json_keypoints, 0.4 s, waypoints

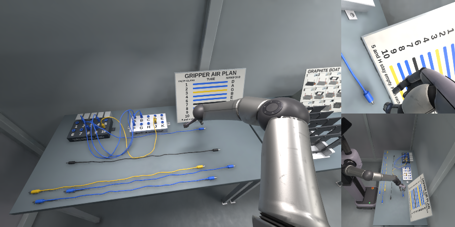R 617 -233 97, -1 -37 -93, 100 1 -1, 11, tips 13 23 104, 13 56 105, 5 36 62, -8 34 55. Base. Camera 132 -10 679, 69 -7 -72, -11 -99 0
{"arm": {"points": [618.3, -188.7, 208.6, 602.1, -232.8, 97.1, 632.8, -232.6, 96.8], "thumb": [12.7, 22.7, 104.0], "index": [12.8, 55.7, 105.0], "middle": [5.1, 36.4, 61.9], "ring": [-8.1, 33.8, 55.3]}, "base": [0.0, 0.0, 0.000]}

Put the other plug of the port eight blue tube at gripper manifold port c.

{"arm": {"points": [623.3, -201.2, 166.7, 607.4, -246.6, 55.7, 638.3, -246.6, 55.5], "thumb": [12.6, 23.1, 104.1], "index": [12.2, 56.0, 104.8], "middle": [5.1, 36.6, 62.0], "ring": [-8.1, 33.8, 55.4]}, "base": [0.0, 0.1, 0.000]}
